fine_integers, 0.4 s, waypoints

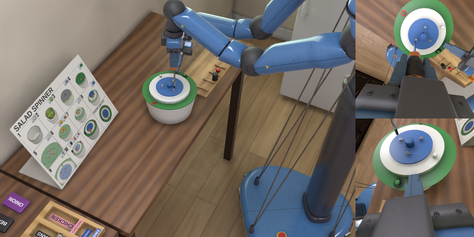R 559 -257 132, 27 78 -57, 95 -32 1, 0. L 574 -130 291, 0 0 -100, -13 -99 0, 33. Base. Camera 651 1219 1458, -5 -67 -74, -100 6 0
55874,-25698,13211,-19364,-13981,-10210,0,57423,-13020,29146,31344,-1972,37,3286,0,0,0

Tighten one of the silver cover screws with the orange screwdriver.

55871,-25624,12614,-19435,-13982,-10103,22,57473,-13070,29097,28891,12320,-64,35,-12,3,0
